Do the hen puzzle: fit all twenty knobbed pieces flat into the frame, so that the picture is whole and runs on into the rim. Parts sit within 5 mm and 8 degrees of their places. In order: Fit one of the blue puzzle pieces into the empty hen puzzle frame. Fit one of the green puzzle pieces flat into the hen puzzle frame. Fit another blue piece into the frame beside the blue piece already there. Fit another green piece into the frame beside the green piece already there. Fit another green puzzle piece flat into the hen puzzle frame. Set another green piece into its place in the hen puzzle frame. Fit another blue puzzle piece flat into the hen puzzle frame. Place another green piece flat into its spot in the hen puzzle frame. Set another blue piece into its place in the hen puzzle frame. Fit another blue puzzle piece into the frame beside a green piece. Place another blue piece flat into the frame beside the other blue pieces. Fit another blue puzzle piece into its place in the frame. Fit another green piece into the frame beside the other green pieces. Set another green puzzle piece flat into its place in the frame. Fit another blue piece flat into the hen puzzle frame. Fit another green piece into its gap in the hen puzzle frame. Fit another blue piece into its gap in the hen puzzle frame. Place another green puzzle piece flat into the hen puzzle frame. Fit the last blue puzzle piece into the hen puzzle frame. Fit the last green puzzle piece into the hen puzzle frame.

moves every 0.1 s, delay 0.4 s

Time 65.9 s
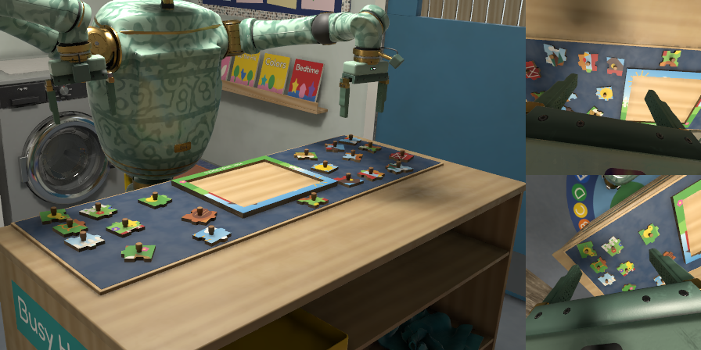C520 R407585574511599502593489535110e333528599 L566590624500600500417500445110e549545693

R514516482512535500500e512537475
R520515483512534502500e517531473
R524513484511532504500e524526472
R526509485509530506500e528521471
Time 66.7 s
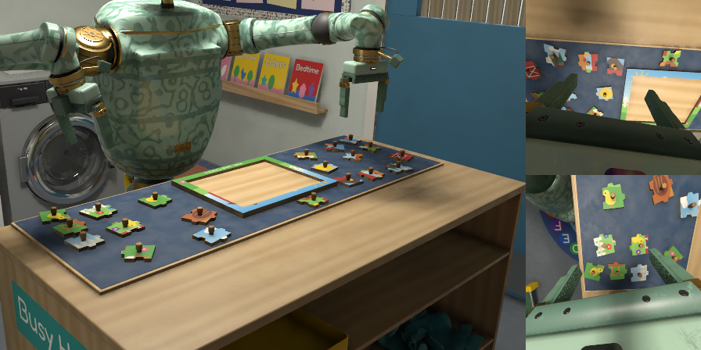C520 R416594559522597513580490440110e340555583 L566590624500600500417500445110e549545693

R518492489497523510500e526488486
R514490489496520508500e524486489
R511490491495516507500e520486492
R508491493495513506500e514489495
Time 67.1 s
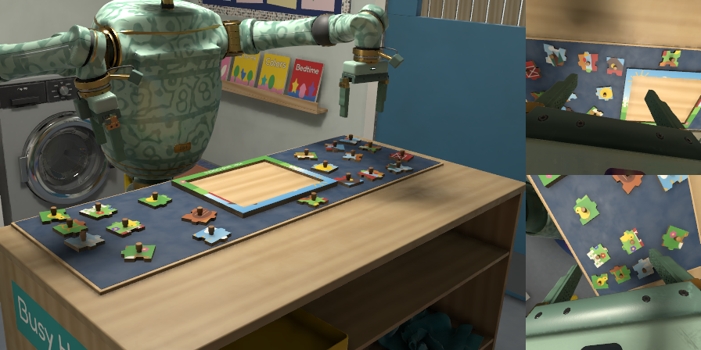C520 R429595552512599511544504411110e358556571 L567590624500600500417500445110e549546693

R505494495497509504500e509493497
R503497497498505502500e504495499
hold
hold
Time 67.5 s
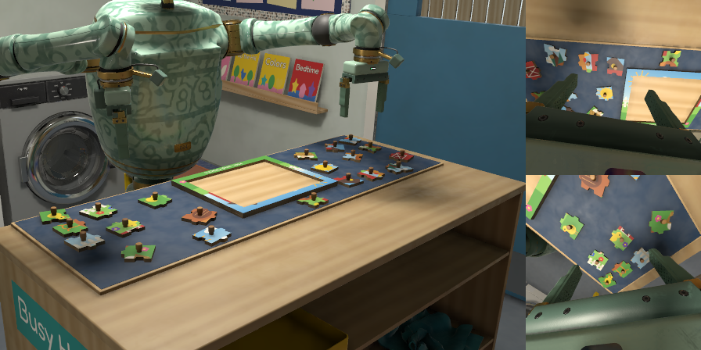C520 R434591548503600504519503402110e365551568 L567590624500600500417500445110e549546693

hold
hold
hold
R499501501
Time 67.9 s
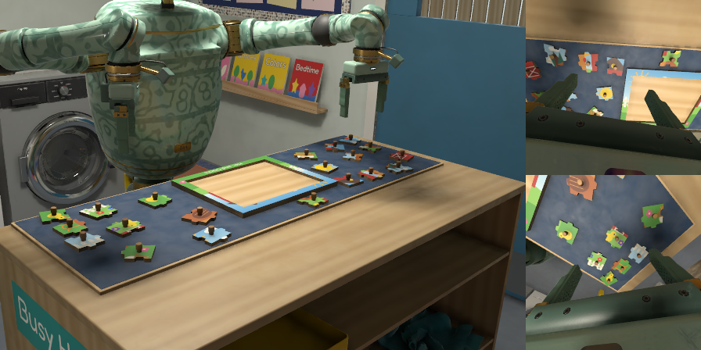C520 R436589547500600500510500400110e368549567 L566590624500600500417500445110e549546693

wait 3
R500501499500501500500 L500501503
R501501496500503500500 L501501508500501500500
R502502490500507500500 L504501521500504500500
R503502483500511500500 L506502534500507500500
R504502475500516500500 L509503548500510500500
R505502469500520500500 L511504558500512500500
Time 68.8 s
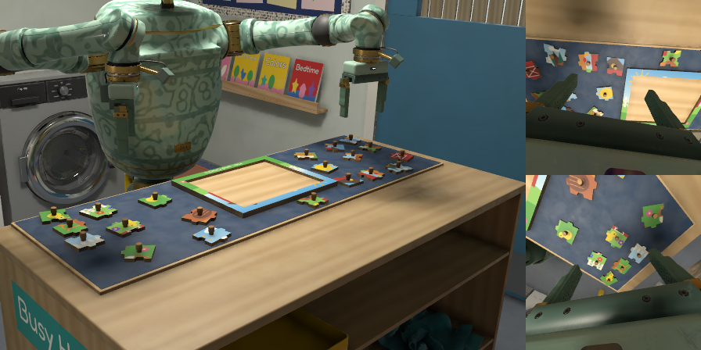C520 R436589546500600500509500400110e369549567 L567590624500600500417500445110e550546695

R505502467499522500500 L512504563500513500500
R505502466499523500500 L512503565501513500500
R506502465499523500500 L512503565501513500500
R506503466499522500500 L512504563501513501500
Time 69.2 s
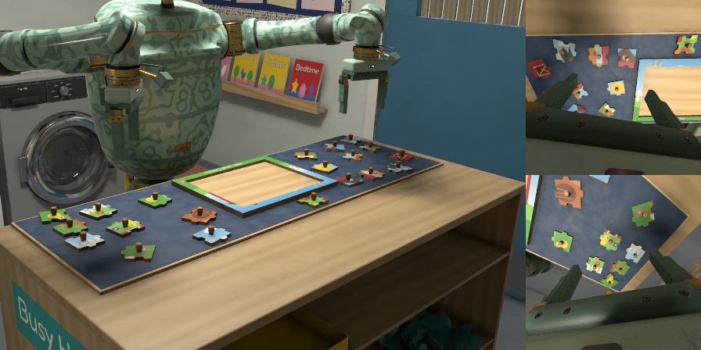C520 R438589537500600501490501401110e374549566 L569591641501600500411500455110e556547715

R505503472499518500500 L510503553501511501500
R503502478499514500500 L507503541501508500500
R501501486499509500500 L504501526500505500500
R500501493499504500500 L502501513500503500500
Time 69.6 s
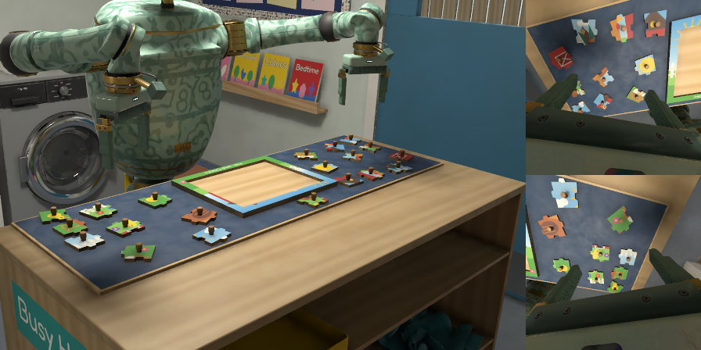C520 R441590524500600501461501408110e382548564 L573592665501600500404501471110e556548735

L501501505
R500501499
hold
hold
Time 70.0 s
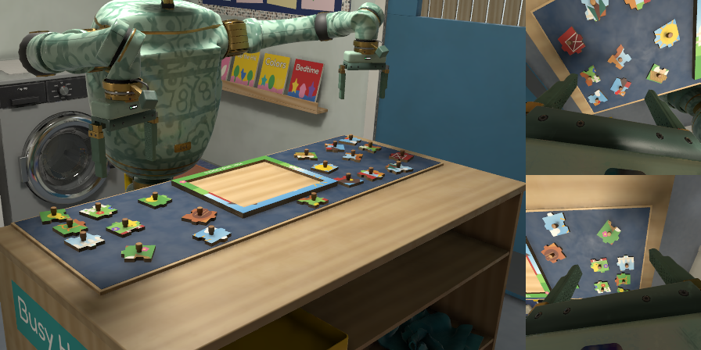C520 R443590515500600501442501419110e391548564 L576592683501600499401501483110e553549751

L500501500500500500460
L499501500500500500460
L499501501500500500460
L500501501500500500460
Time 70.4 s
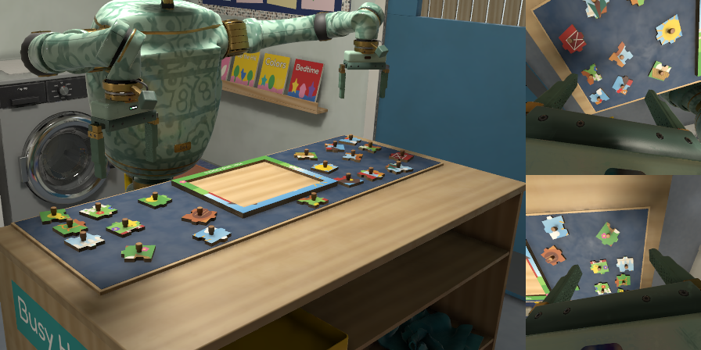C520 R443590514500600500441500419110e392548564 L576592684501600500401501485110e552549752

L500501500500500500460
L499501500500500500488
hold
L498503502500498500500
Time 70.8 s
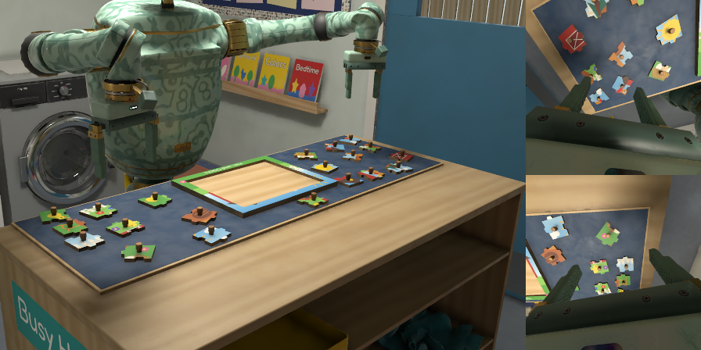C520 R443590514500600500441500419110e392548564 L576592684501600500401501485041e552549752

L496508505500496500500
L491519511500490500500
L485531518500483501500
L480542525500477501500
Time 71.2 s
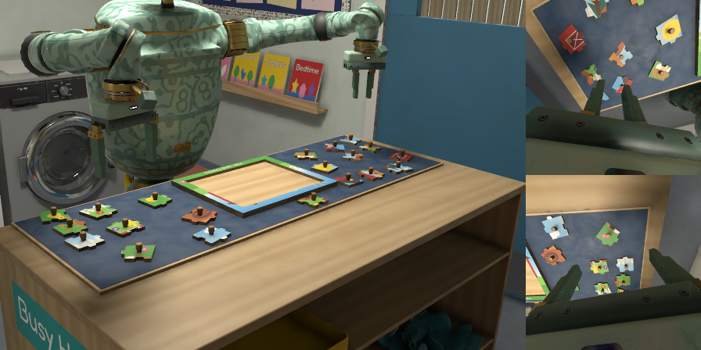C520 R443590514500600500441500419110e392548564 L575593684501600500401501484029e552549752

L477548528501473501500
L478548526501475500500
L482544521500480500500
L488534514500487501500
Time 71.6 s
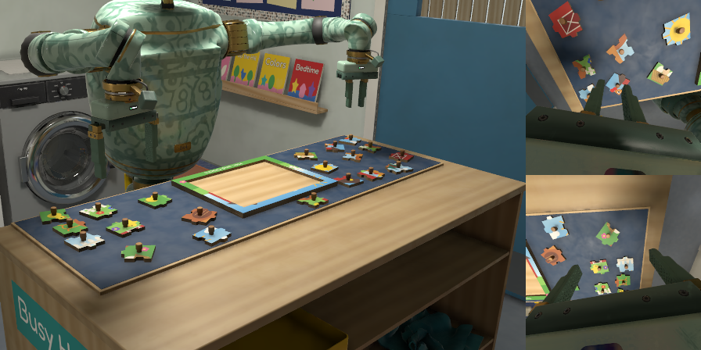C520 R443590514500600500441500419110e392548564 L569605691500600500408500461029e549555761

L493524508500493501500
L497516503500497500500
L499510501
L500505500
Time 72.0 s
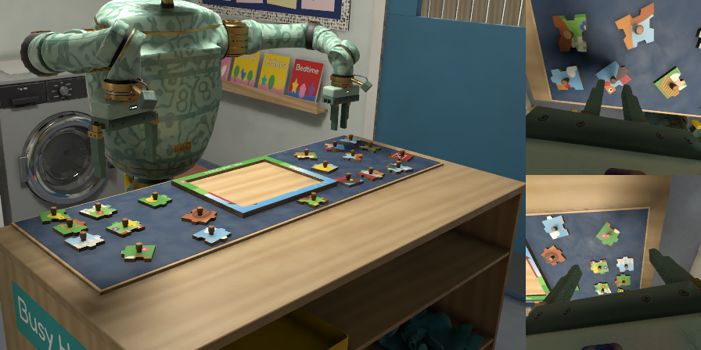C520 R443590514500600500441500419110e392548564 L561623700500600501423500436029e544559769

hold
hold
L500506500
L500511500
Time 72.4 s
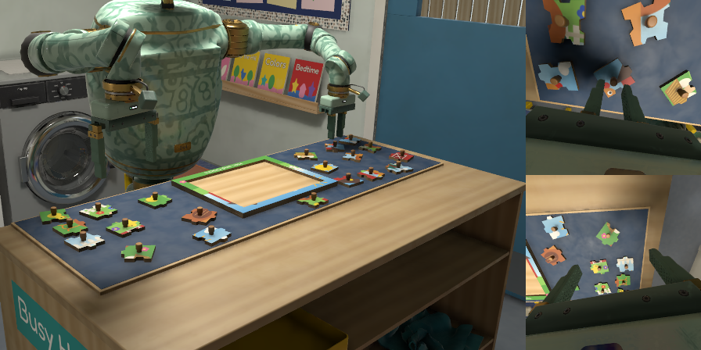C520 R443590514500600500441500419110e392548564 L561628701500600501425500434029e544560769

L500513500
L500513500
L500510500
L499507500
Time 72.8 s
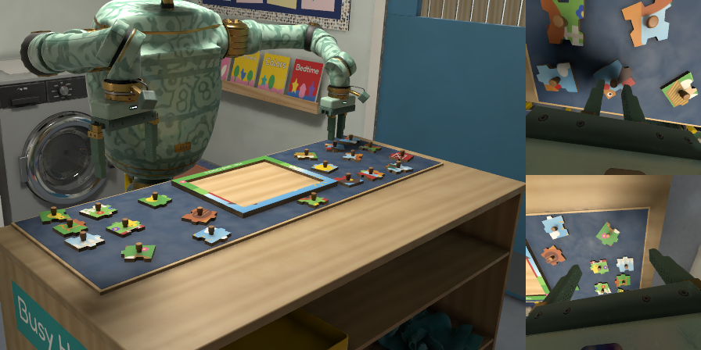C520 R443590514500600500441500419110e392548564 L561629701500600501425500434029e544560769

hold
hold
L500501501500500500471
hold
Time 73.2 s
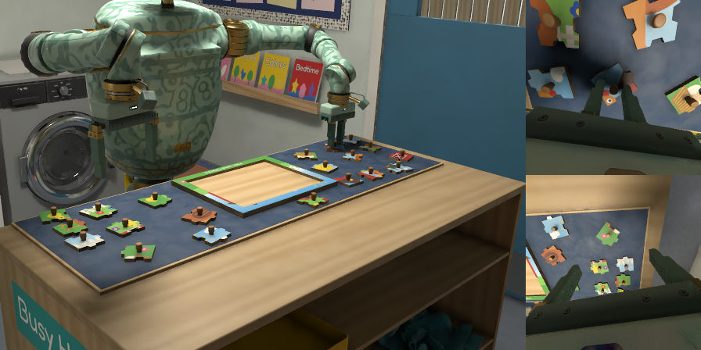C520 R443590514500600500441500419110e392548564 L561634700500600501425500434029e545561768

hold
hold
hold
hold
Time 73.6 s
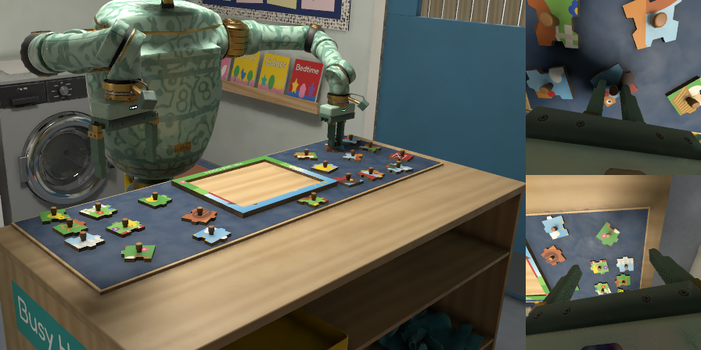C520 R443590514500600500441500419110e392548564 L561634701500600501425500434012e545561768

R500501501500500500460 L500494500
R500501501500500500460 L500487500
R499501500500501500460 L498479497
R499503500500501500460 L495475493500501500500
R500506501500502500466 L489478482500504500500
R501509501500504500500 L482484471500507500500
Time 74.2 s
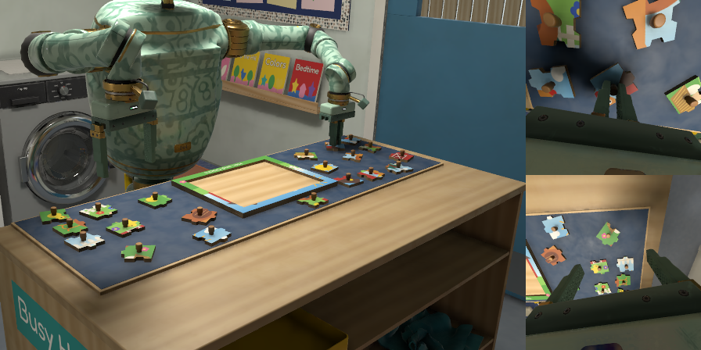C520 R443590514500600500441500419087e392548564 L561632700500600501425500434011e545561768

R501513500500506500500 L476492457500509500500e519496459
R502516501500507499500 L470498447500510501500e521497447
R502517501500508499500 L468500442500511500500
R501517502500508500500 L466501441500512500500
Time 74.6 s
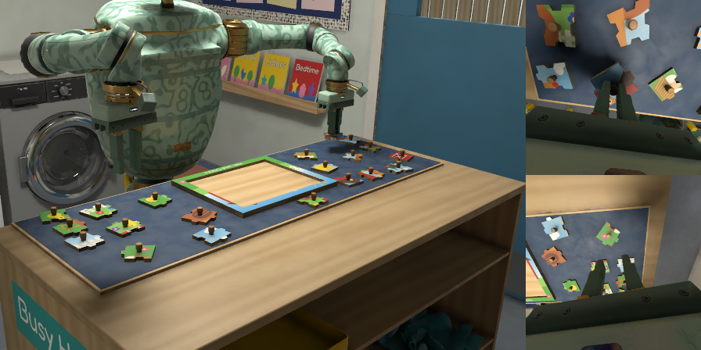C520 R443592514500600500438500422028e392549564 L557621693500600501422500438011e547560764

R502517502500508500500 L466502441499512500500
R502517501500509500500 L465502441499512501500
R501518502500509500500 L465501440499512501500
R501517502500508500500 L466501440499512500500
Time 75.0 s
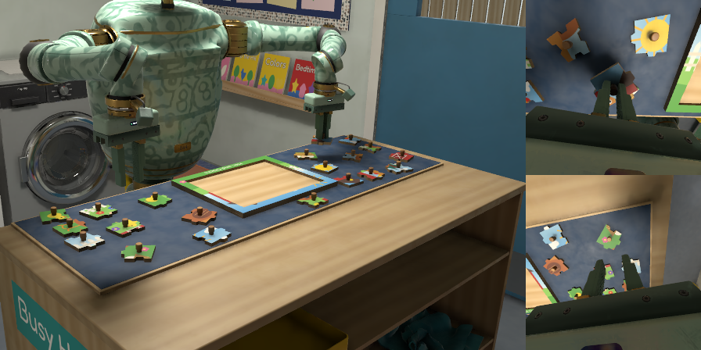C520 R444598514501600500430501428028e391552563 L546621671500600502414501450011e555559746

R502517502500508500500 L466501440499512500500
R502517502500508500500 L466501440499512500500
R502517502500508500500 L466501440499512500500
R501517501500508500500 L466502440499512500500
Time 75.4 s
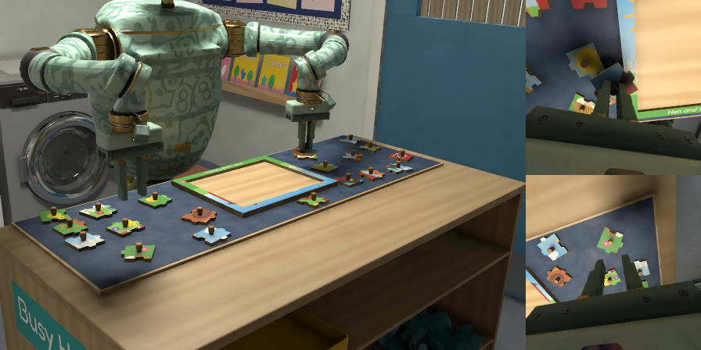C520 R445606515500600500421500439028e391557563 L531621642500600502405500468011e555560709

R501517501500508500500 L467502441499512500500
R502517502500507500500 L469502444498512500500
R501518502500506500500 L473506453498510500500
R501518501499505500500 L480511463498507500500
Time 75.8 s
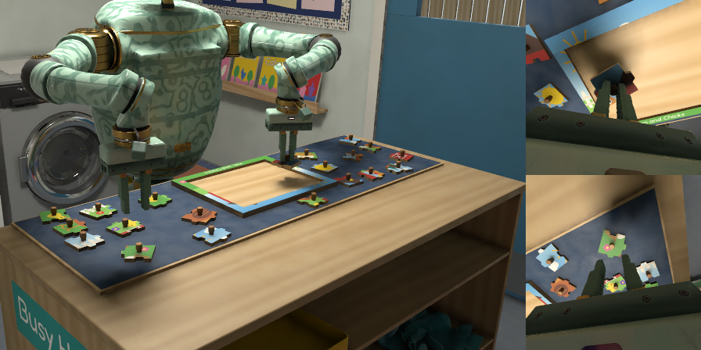C520 R446613516500600501414500449028e391561563 L517621615500600502401500486011e543559681

R500518501499503500500 L488516477499504500500
R500516501500502500500 L495518488499502500500
R500512501 L499516496
R500508501 L500512500
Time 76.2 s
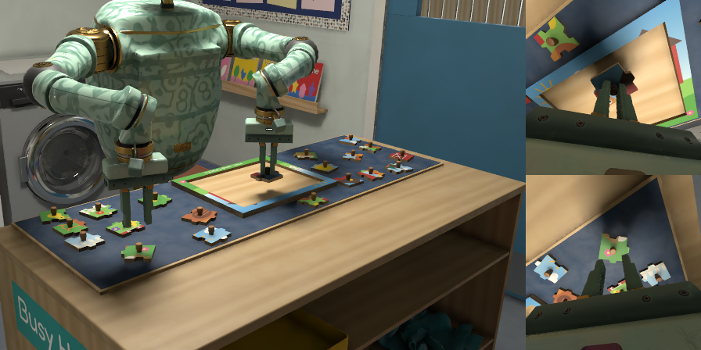C520 R446621516500600500409500458028e392565563 L506623594500600502400500500011e526560663

R500505501
hold
L500501500
hold
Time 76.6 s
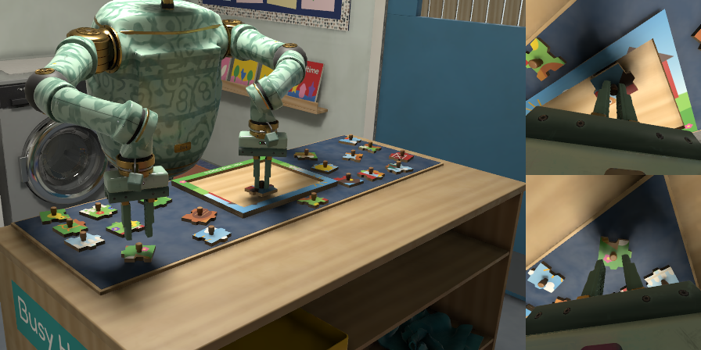C520 R447626516500600500409500459028e392568564 L505629591500600501400500502011e522564660

hold
R500505500 L500502501500501500500
R500510500 L500503501
R500513501 L500505501
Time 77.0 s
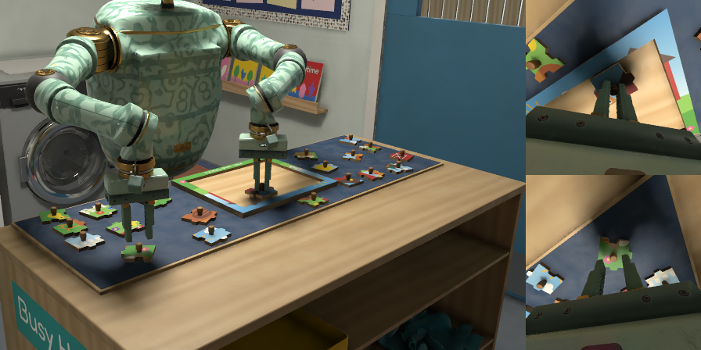C520 R447626516500600500409500459028e392568564 L505630591500600501400500502011e522564660

R500513501 L500505501
R500510501 L500505501
R500506500500500500472 L500505500
L500505500
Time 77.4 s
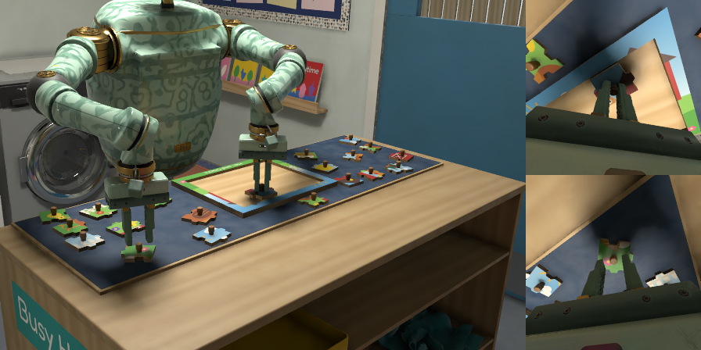C520 R447629516500600500409500459028e393569564 L505630591500600501400500503011e522565660

L500504500
R499501501
hold
hold
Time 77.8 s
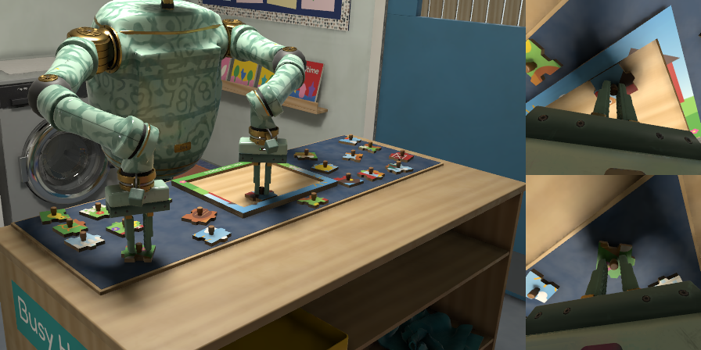C520 R447632516500600500409500459012e393571564 L505633591500600501400500503011e521566660

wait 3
R500495500 L500502500500500500517
R500487501
R501480503500499500500 L500500501
R503475506500497499500 L499498501
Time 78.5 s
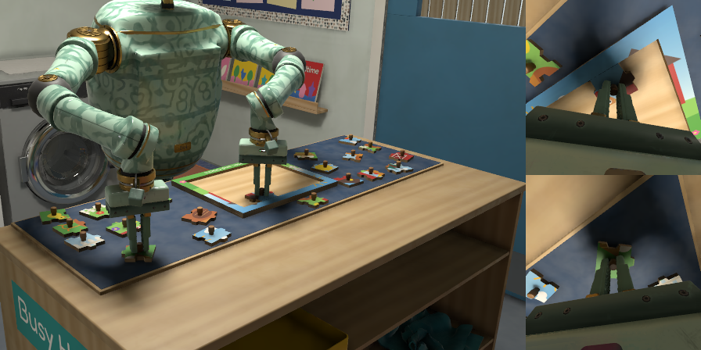C520 R447632516500600500409500459012e393571564 L505633591500600501400500503011e521566660

R506477515500491500500 L500493501
R511483525500486500500 L500488501
R516492537500481500500 L502483503
R520498545500476500500 L506479506500499500500
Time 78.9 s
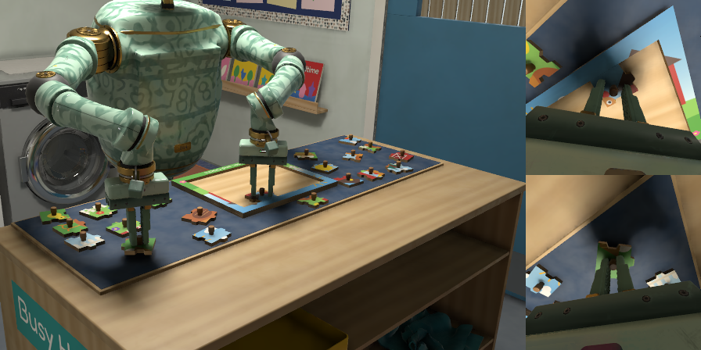C520 R447627516500600500409500459012e392568564 L505633591500600501400500503028e521566660

R522501549501474500500 L515481513500497500500
R522501550501473500500 L527486522500494500500
R523501551501473500500 L539493532500491500500
R523501552501473500500 L547498538500490500500
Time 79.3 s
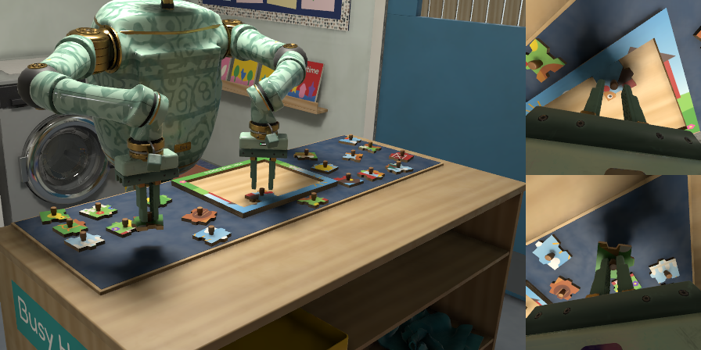C520 R452620529500600499422500438012e387565563 L506627592500600501400500503028e524561661

R523501552500472500500 L552501542501489500500e539502544
R523500551500472500500 L553501544501489500500
R523500551501473500500 L553501544500489500500
R523501551501473500500 L554501544500488500500
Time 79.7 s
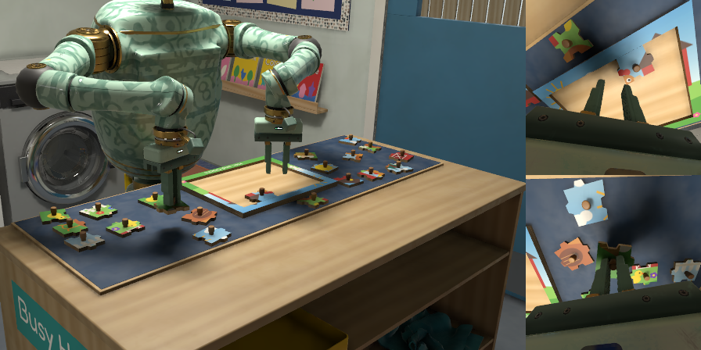C520 R460620551500600499452499412012e390565563 L518621603500600500400500493028e539558675

R523501551500473500500 L554501543501488500500
R522501550500473500500 L553501543501489500500
R522501550501473500500e534503505 L553501543500489500500
R522500551501473500500e537503508 L553501544500489500500
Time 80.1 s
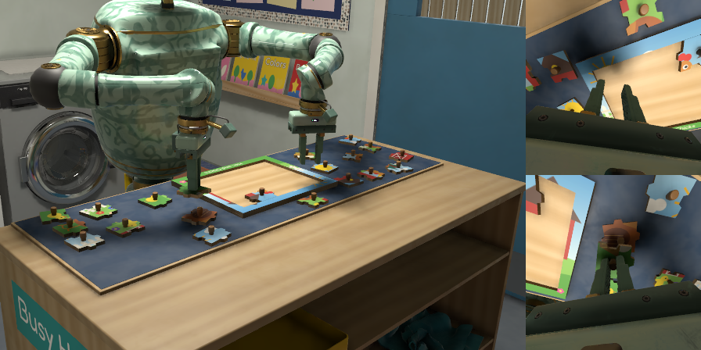C520 R469619573500600499492499400012e399565564 L541621622500600500403500476028e552559696

R522500551500473500500 L553501544501488500500
R523501550500473499500 L553501543501488499500
R522501550501473500500 L553501543500489499500
R522500550501473500500 L553501543500489499500
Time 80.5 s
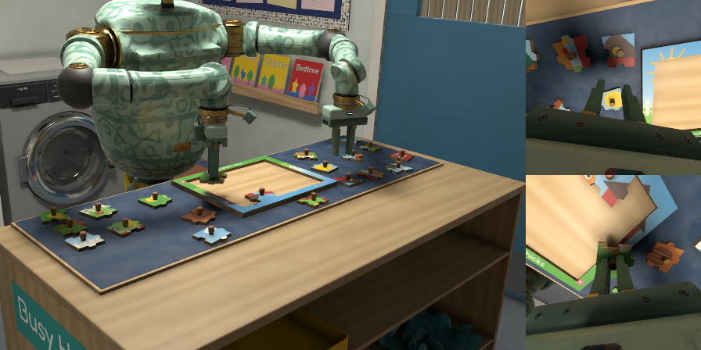C520 R478620595500600499532499405012e414565567 L563621642500600500408500460028e557558716

R522501549500474500500 L552501543500489500500
R521502547500475499500 L550502540500489500500
R517506540500479499500 L542505534500491499500
R512511530500484500500 L532509526501493499500
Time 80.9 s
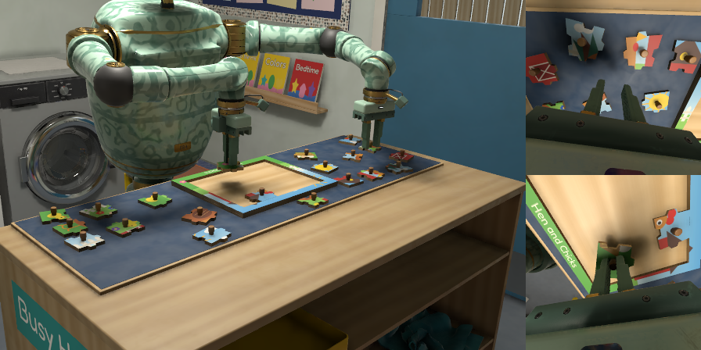C520 R486620615500600499564499423012e428564572 L583621659500600501415500447028e557558726

R507515519501490500500 L519512516501496499500
R504516509501495499500 L509513507500498499500
R501514503500498499500 L503512502
R499510501e500510501 L501508500
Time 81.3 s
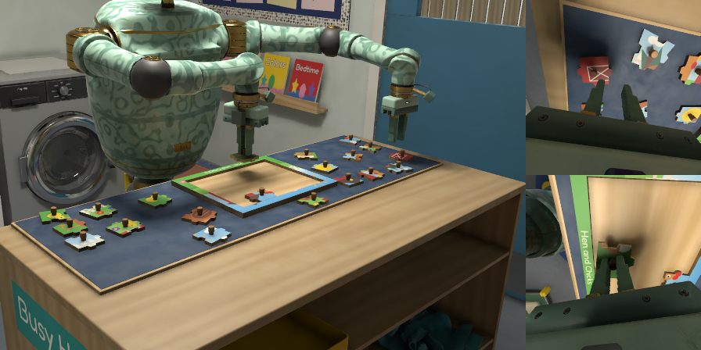C520 R494621636500600498588499453012e446563585 L605622679499600500426500433028e557559731

R499506500e499508500 L500505500
Re500502500
hold
L499500500
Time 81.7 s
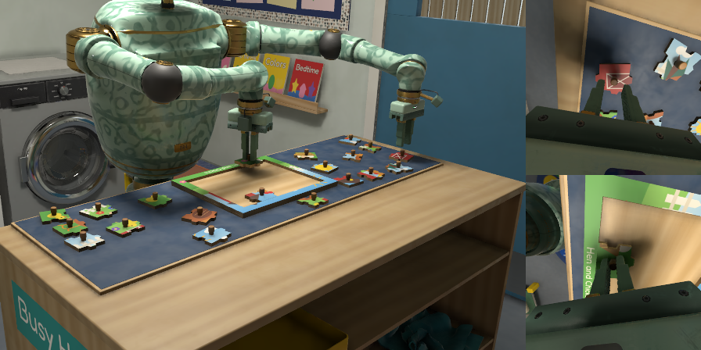C520 R496627640500600499592499460012e448567587 L609627682500600501428500431028e557561731

hold
hold
R500503500 L499506500
R500504500 L498511500
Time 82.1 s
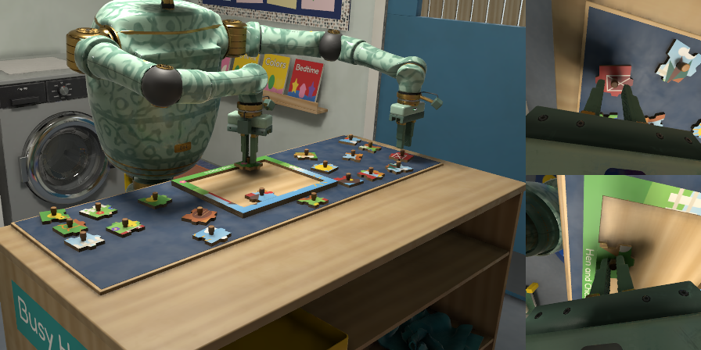C520 R496628640501600498592499460012e448568587 L609628682500600501428500431028e557561731

R500505500 L499514499
R499505500 L499513499
R499506501 L499510500
R499506501 L500506500500500500471
R499505500
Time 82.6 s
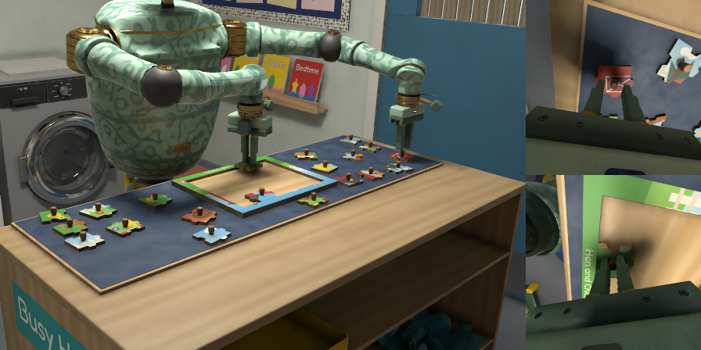C520 R496629640500600499592499460012e448568587 L609631682500600501428500431028e557563730

R500504500
hold
hold
hold
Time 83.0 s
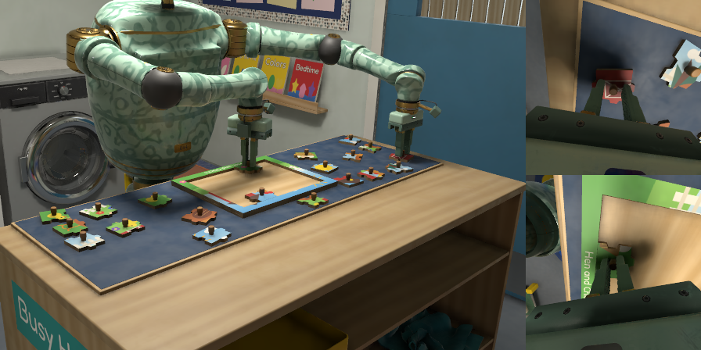C520 R496631640500600499592499460012e448569587 L609634682500600501428500431012e557564730

hold
R500502500500500500517 L499494501
L499487500
R500501501 L497479498500501500500
R499498501 L493474496500503500500
R499493500 L484476491500506500500
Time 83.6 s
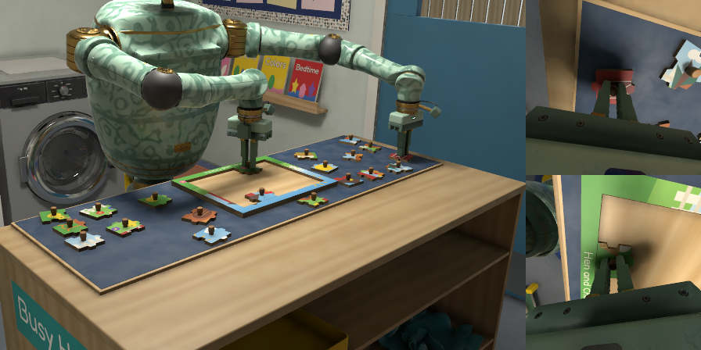C520 R496631640500600499592499460012e448569587 L609634682500600501428500431011e557564730

R499488499 L473483483500510500500
R497483498 L462492475500516500500
R494480495500501500500 L454498470500519501500
R486481486500502500500 L449501467500520501500
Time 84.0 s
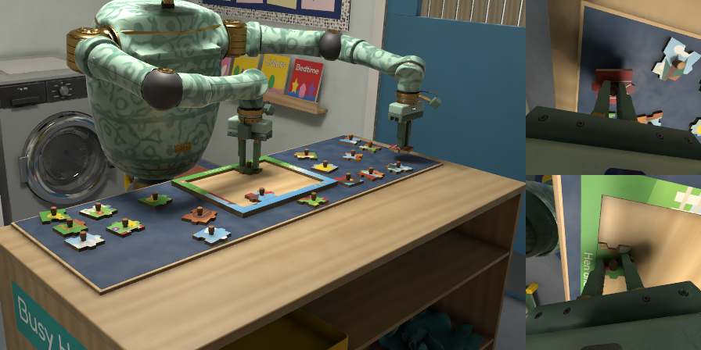C520 R496631640500600499592499460029e448569587 L607624680500600501426501433011e557559732

R476486477500503500500 L447501465500521500500
R465493466500504500500 L447501465500522500500
R458499458500505500500e449500469 L447501465500522501500
R454501454500505500500 L447501465500521501500
